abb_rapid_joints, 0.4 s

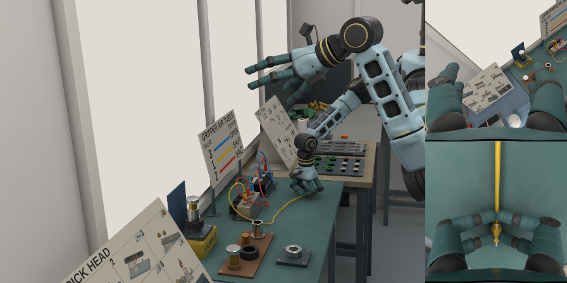R joints 62 49 -103 84 -107 56 -108, 447 -274 -4, 0 0 -100, 87 -49 0, 0, tips 19 -6 110, 19 9 110, -19 10 108, -19 -10 108. L joints -7 63 68 122 -87 92 -117, 394 439 559, 85 -21 -48, -43 -80 -41, 112, tips 19 66 131, 19 -66 131, -19 -66 131, -19 66 131. Torso joints 804. Base. Camera 147 1458 737, 35 -90 -27, -94 -34 -7
T_ROB_R: MoveAbsJ [62.5,48.6,-102.5,84.1,-107.4,55.9,-108.1], vmax, fine, tool0;
T_ROB_R: g_MoveTo 0.0;
T_ROB_R: Set_thumb [18.6,-6.3,109.8];
T_ROB_R: Set_index [18.6,8.5,109.5];
T_ROB_R: Set_middle [-18.6,10.2,107.6];
T_ROB_R: Set_ring [-18.6,-10.0,107.5];
T_ROB_L: MoveAbsJ [-6.7,63.2,68.0,121.9,-87.0,92.3,-117.3], vmax, fine, tool0;
T_ROB_L: g_MoveTo 111.7;
T_ROB_L: Set_thumb [18.6,66.1,131.0];
T_ROB_L: Set_index [18.6,-66.2,131.0];
T_ROB_L: Set_middle [-18.6,-66.2,131.0];
T_ROB_L: Set_ring [-18.6,66.2,131.0];
Set_torso [804.0];
Set_base [0.0,0.0,0.0];

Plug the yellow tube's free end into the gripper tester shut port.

T_ROB_R: MoveAbsJ [64.0,50.5,-102.1,87.1,-107.2,57.8,-107.5], vmax, fine, tool0;
T_ROB_R: Set_thumb [18.6,-2.5,106.6];
T_ROB_R: Set_index [18.6,2.8,105.8];
T_ROB_R: Set_middle [-18.6,7.9,106.3];
T_ROB_R: Set_ring [-18.6,-7.8,106.3];
Set_base [-0.1,-0.1,0.0];
